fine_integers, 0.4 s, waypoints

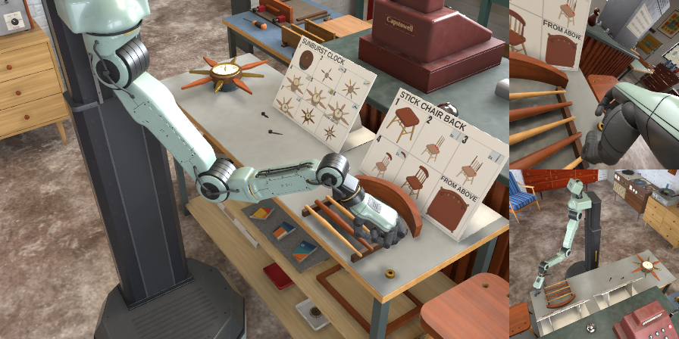R 603 448 63, 0 1 -100, 77 64 1, 21, tips 22 28 129, 23 84 130, 8 52 90, -13 49 80. Base. Camera 1368 -321 1105, -71 38 -60, 50 86 -5
60299,44841,6316,-13378,-28420,-170,2138,2202,2797,12894,2256,8444,13029,825,5246,8970,-1346,4869,7982,0,0,0

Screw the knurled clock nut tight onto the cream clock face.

68660,42405,3689,-14392,-28009,-246,2128,2206,2742,12831,2255,8457,13035,825,5246,8980,-1349,4876,7980,12,0,-3
